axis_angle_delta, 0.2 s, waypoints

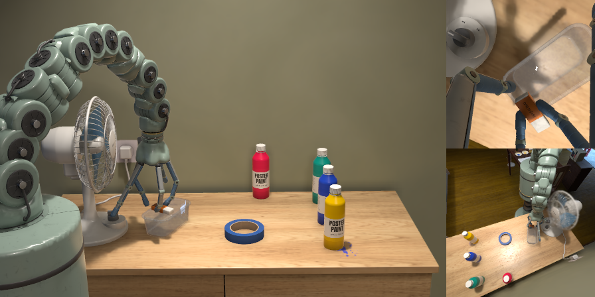R 400 -375 914, 6 3 -100, -72 -70 -6, 37, tips 0 -21 190, 129 -42 174, 17 23 191, -15 20 191, -129 -42 174. Camera -1261 -58 1654, 90 -29 -32, -31 -95 -2

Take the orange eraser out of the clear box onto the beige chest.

position: -4.4 1.4 -1.7; rotation: 0.33 0.93 0.16 0.6; gripper: 2.2; thumb: 0.0 0.0 0.0; index: 0.1 0.0 -0.1; middle: -0.2 -0.3 -0.1; ring: 0.2 -0.2 -0.1; little: 0.0 0.0 0.0
